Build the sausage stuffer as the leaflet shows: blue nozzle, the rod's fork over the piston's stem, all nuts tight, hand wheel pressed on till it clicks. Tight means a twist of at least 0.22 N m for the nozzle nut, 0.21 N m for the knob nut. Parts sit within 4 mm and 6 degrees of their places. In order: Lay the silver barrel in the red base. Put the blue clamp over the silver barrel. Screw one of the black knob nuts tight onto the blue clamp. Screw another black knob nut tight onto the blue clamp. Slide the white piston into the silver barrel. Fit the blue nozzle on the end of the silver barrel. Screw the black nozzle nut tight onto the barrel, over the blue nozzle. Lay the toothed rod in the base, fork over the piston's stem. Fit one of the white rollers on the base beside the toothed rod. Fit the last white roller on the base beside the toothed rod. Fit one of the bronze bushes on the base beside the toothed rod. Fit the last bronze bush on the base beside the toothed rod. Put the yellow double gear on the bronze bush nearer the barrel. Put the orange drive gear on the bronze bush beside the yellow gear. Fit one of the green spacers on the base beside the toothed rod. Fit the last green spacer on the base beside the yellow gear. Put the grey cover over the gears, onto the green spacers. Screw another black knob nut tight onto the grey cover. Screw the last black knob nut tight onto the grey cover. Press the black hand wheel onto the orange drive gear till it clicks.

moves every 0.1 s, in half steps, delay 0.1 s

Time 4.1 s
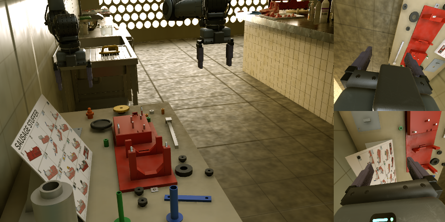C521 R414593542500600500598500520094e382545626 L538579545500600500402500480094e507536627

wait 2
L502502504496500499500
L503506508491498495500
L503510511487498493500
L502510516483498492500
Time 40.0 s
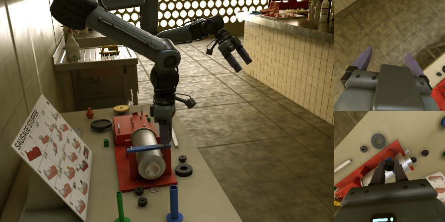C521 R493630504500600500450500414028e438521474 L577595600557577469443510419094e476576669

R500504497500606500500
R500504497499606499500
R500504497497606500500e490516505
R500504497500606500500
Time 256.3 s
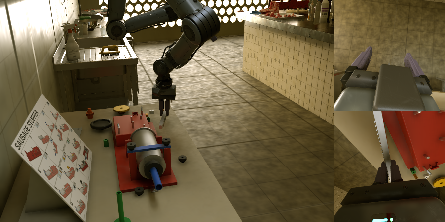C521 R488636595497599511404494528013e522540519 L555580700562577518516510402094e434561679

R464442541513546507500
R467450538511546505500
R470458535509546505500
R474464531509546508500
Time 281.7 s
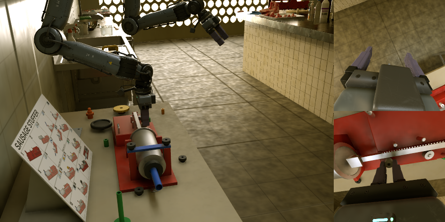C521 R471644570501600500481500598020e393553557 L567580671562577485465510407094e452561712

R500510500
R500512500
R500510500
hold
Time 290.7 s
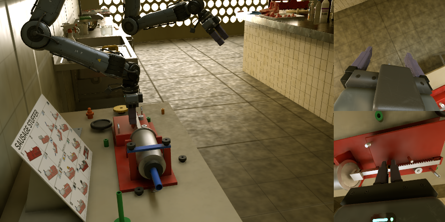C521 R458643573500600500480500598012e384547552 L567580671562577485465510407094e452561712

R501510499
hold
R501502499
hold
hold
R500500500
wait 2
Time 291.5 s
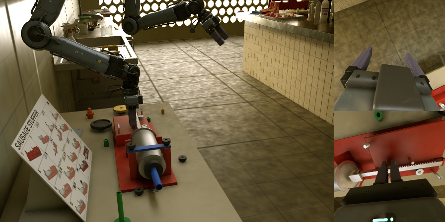C521 R458644573500600500481500598012e384547551 L567580671562577485465510407094e452561712

hold
R500500500500500500510
hold
hold
hold
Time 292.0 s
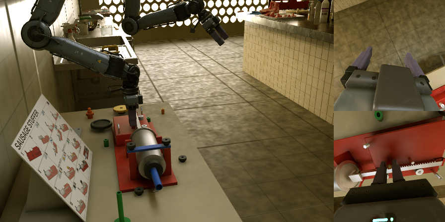C521 R458644573500600500481500598022e384547551 L567580671562577485465510407094e452561712

hold
hold
R500484500
R503466503
R508446521500498500500
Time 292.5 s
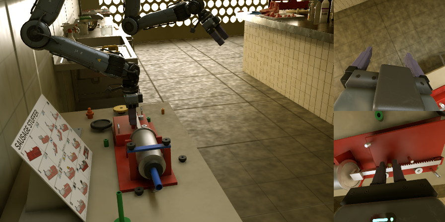C521 R459639573500600500480500598022e383547552 L567580670562577485465510407094e452561712

R514436543500496500500
R526448569500494500500
R535468588500492500503
R541482599500490500500
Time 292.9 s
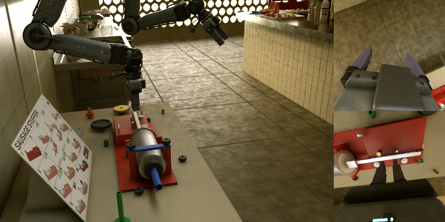C521 R465629590501600500475500597022e385551562 L567580671562577485465510407094e452561712

R541492602500490500500
R541498602501492501500
R541500602501492501504
R540500603500492500500
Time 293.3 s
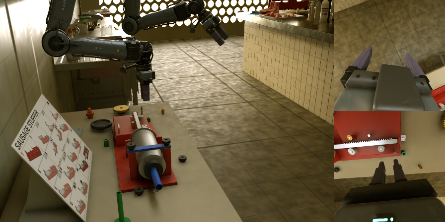C521 R473628610500600500469500595026e399558566 L567580671563577485465510407094e452561713

R540500601500492500500
R540500601500490500500
R538506602500490500500
R538522596501490499500
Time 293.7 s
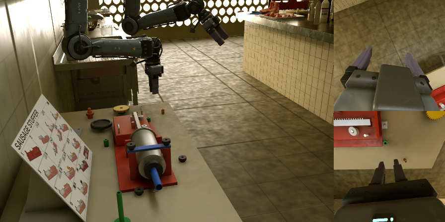C521 R481629632500600499463501593026e416562574 L567580671563577485465510407094e452561713

R537540589503490500503
R528566570501492501500e587496530
R516582548500492500500
R509570520
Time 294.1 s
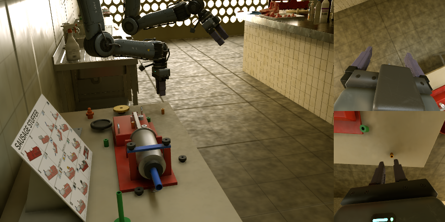C521 R488644648500600499456501590029e436561582 L567580671563577485465510407094e452561713

R503548506503498500500
R499524501
hold
R500500500
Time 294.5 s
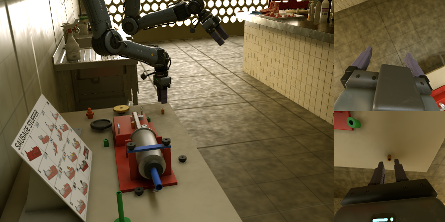C521 R488649649500600500456500590029e439561583 L567580671562577485465510407094e452561712

hold
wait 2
R500518500
R500536500
R501542499
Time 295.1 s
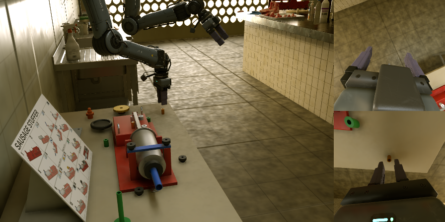C521 R488654649500600500455500590029e440560583 L567580671562577485465510407094e452561712

R500538500
R500530500
R500522500
hold
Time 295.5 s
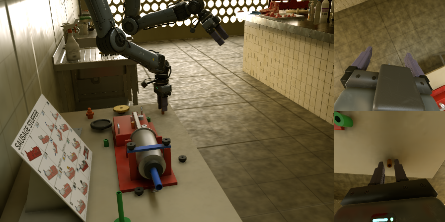C521 R488660649500600500456500590029e443560586 L567580671562577485465510407094e452561712

R500502500
hold
R500500500500500500471
R500500500
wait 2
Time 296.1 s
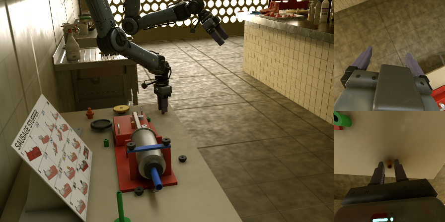C521 R488660649500600500456500590022e443560586 L567580671562577485465510407094e452561712

hold
hold
hold
hold
R500484500
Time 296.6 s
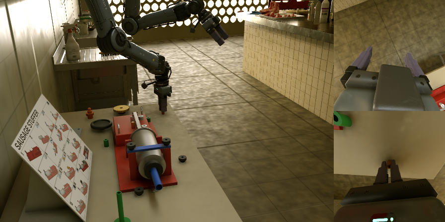C521 R488659649500600500456500590013e443560586 L567580671562577485465510407094e452561712

R500466500
R496444493500502500500
R492426485500504500500
R487416476500508500500
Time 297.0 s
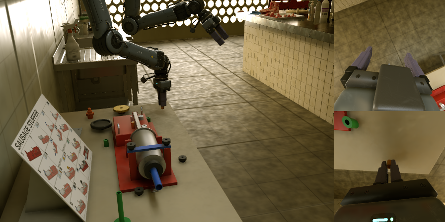C521 R487648647500600501457500590013e437561581 L567580671562577485465510407094e452561712

R482414467499510501500
R473424450499510501500
R464442433499510501500
R457464421497510500500
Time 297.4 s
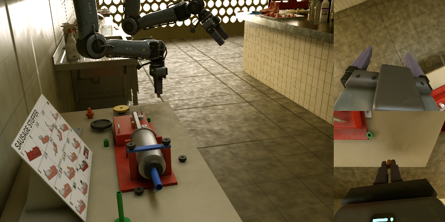C521 R482631637500600501464499593013e420562575 L567580671562577485465510407094e452561712

R454480415499510499500
R453492412500510500500
R452500411499508501500
R452502414500508500500
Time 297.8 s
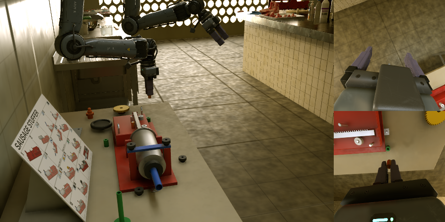C521 R472629618500600500470500596013e403558565 L567580670562577485465510407094e452561712

R453500412500508500500
R452500411500510500500e439468462
R452502414500510500500e445466459
R456508415499508501500e452464458
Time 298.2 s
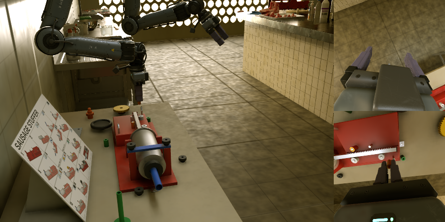C521 R460629596500600500478500598013e389551556 L567580670562577485465510407094e452561712

R460518426499508501500e463462457
R476524453e485474458
R490526482
R498516496
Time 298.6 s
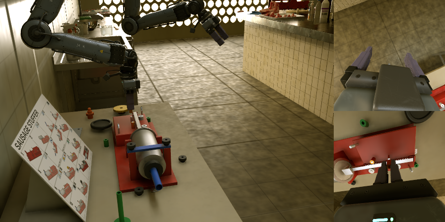C521 R455634587500600500481500598013e385546548 L567580671562577485465510407094e452561712

R500506500
hold
hold
hold
R500504500
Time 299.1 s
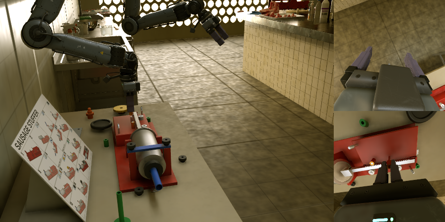C521 R455634587500600500481500598013e385546547 L567580671562577485465510407094e452561712

R501510501
R503512500
R501510499
R500510500
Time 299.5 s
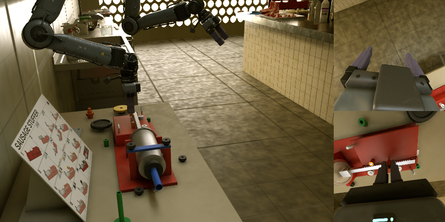C521 R456636587500600500481500598013e387546546 L567580671562577485465510407094e452561712

R500512500
R500512500
R500510500
R500510500
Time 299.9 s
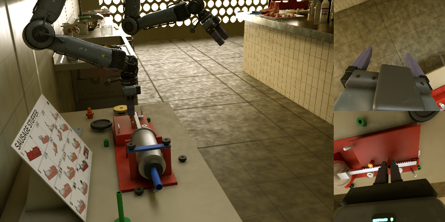C521 R456639587500600500481500598013e388546545 L567580671562577485465510407094e452561712

R500510500
R500510500
R500512500
R500512500
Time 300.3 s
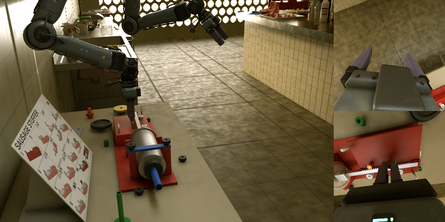C521 R456641587500600500481500598013e389546545 L567580671562577485465510407094e452561712

R500510500
R500510500
R500510500
R501506501
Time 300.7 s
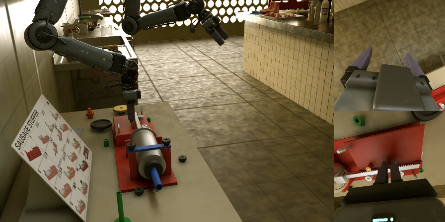C521 R456644587500600500481500598013e390547545 L567580671562577485465510407094e452561712

hold
hold
R500500500
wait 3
R500500500500500500510
R500500500500500500509
hold
hold
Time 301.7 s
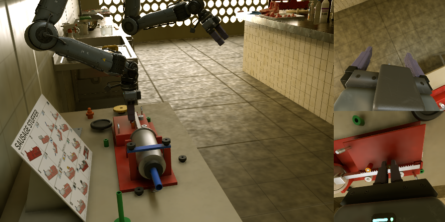C521 R456644587500600500481500598013e390547545 L567580671562577485465510407094e452561712

hold
hold
hold
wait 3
R501486501
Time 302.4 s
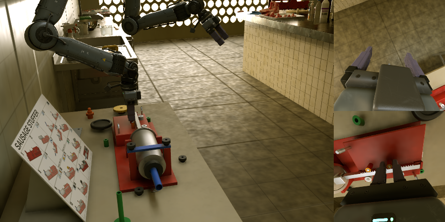C521 R456644587500600500481500598022e390547545 L567580671562577485465510407094e452561712

R499472504500502500506
R492466523500506500500
R486468547500510500517
R480486574500514500500
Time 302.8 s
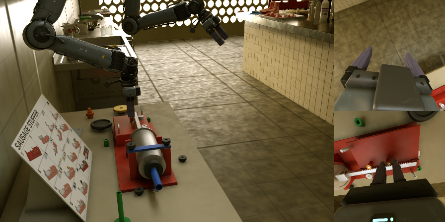C521 R454637592500600500485500599022e387546546 L567580670562577485465510407094e452561712

R477504588500518500528
R474512591500520500500
R472512594500520500516
R472512594500520500500
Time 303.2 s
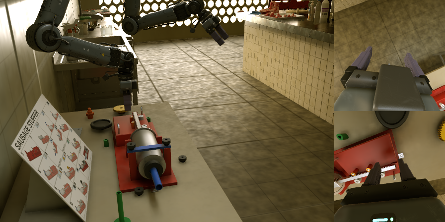C521 R448639613500600500500500600061e395550547 L567580671562577485465510407094e452561713

R473512596500520500510
R473512596500520500500
R472510594501520499511
R472510594501520499500
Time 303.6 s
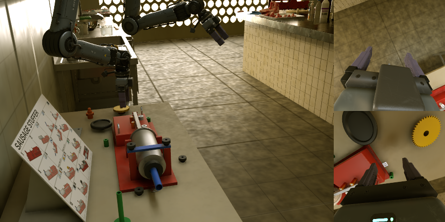C521 R442642633500600500515500599082e406557556 L567580671563577485465510407094e452561713

R472512594500520500511
R473514596501520501500
R476516587501518501500
R483522559500512500500
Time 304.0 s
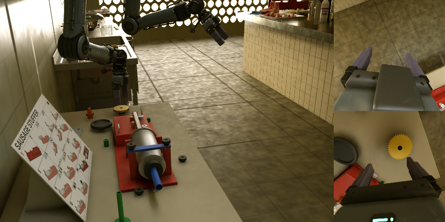C521 R436645654500600500530500595093e411561573 L567580671562577485465510407094e452561712

R492524529
R496516507
hold
hold
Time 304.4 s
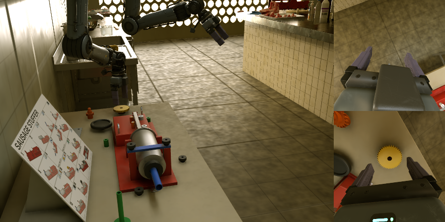C521 R435648657500600500532500595093e411562578 L567580671562577485465510407094e452561712

hold
R500518500e502500504
R499536501e499500513
R499540501e495500517
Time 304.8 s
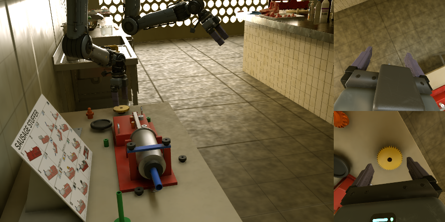C521 R435652657500600500532500595093e411562579 L567580671562577485465510407094e452561712

R499538501e495500517
R500530500e498500514
R500522500e499500510
R500512500e500500506
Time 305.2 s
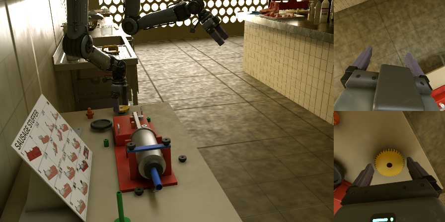C521 R435660658500600500532500595093e410562583 L567580671562577485465510407094e452561712

hold
hold
R500500500500502500472
R500500500
hold
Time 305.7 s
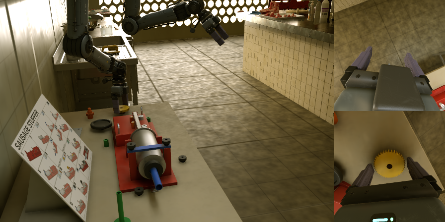C521 R435660658500600500533500595093e410562583 L567580671562577485465510407094e452561712

hold
hold
hold
hold
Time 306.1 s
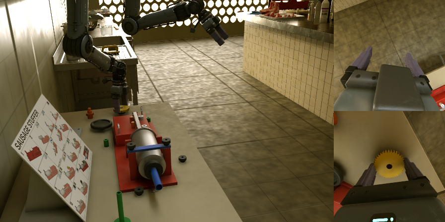C521 R435660658500600500533500595077e410562583 L567580671562577485465510407094e452561712

hold
R500484500
R501466496
R508458471497508497500
R515456443494516495500
